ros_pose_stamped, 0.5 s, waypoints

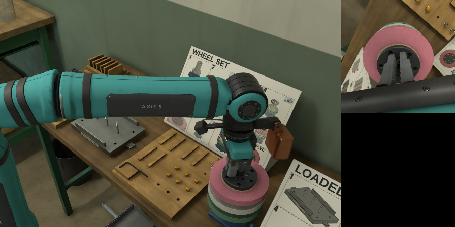R 369 -495 1007, 0 0 -100, 85 53 0, 9. Base. Camera -211 -608 1644, 70 34 -62, 44 -90 0
pose: {position: {x: 0.3685, y: -0.4953, z: 1.0071}, orientation: {x: -0.486, y: -0.874, z: 0.000, w: 0.002}}
gripper: {position: 0.0090}
base: {forward: 0.0000, left: 0.0000, turn_left: 0.000}

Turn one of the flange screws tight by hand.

pose: {position: {x: 0.3745, y: -0.4952, z: 1.0077}, orientation: {x: -0.841, y: -0.540, z: -0.001, w: -0.001}}
gripper: {position: 0.0076}
base: {forward: 0.0001, left: 0.0002, turn_left: 0.000}
